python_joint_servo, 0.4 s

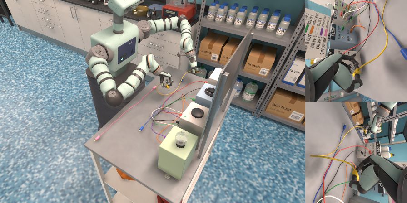R joints 69 47 -49 129 77 -105 51, 469 -71 113, 39 -27 -88, 54 84 -2, 3, tips 14 28 90, 15 50 91, 5 38 53. L joints 81 75 -72 120 71 -61 32, 539 205 96, 37 30 -88, -62 79 1, 1, tips 13 -29 89, 21 -47 91, 6 -37 52. Torso joints 226. Base. Camera 888 -904 864, -39 62 -68, 84 55 1
right.servo_j([1.202, 0.818, -0.854, 2.247, 1.344, -1.833, 0.883])
right.gripper.move(0.003)
right.move_thumb(0.014, 0.028, 0.090)
right.move_index(0.015, 0.050, 0.091)
right.move_middle(0.005, 0.038, 0.053)
left.servo_j([1.410, 1.315, -1.256, 2.091, 1.236, -1.072, 0.563])
left.gripper.move(0.001)
left.move_thumb(0.013, -0.029, 0.089)
left.move_index(0.021, -0.047, 0.091)
left.move_middle(0.006, -0.037, 0.052)
torso.move(0.226)
base.move(0.000, 0.000, 0.000)

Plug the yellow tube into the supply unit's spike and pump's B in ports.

right.servo_j([1.173, 0.768, -0.752, 1.995, 1.404, -1.523, 0.279])
right.gripper.move(0.000)
right.move_thumb(0.015, 0.040, 0.085)
right.move_index(0.017, 0.038, 0.085)
left.servo_j([1.409, 1.287, -1.301, 1.946, 1.416, -0.798, 0.024])
left.gripper.move(0.000)
left.move_thumb(0.016, -0.038, 0.086)
left.move_index(0.017, -0.038, 0.085)
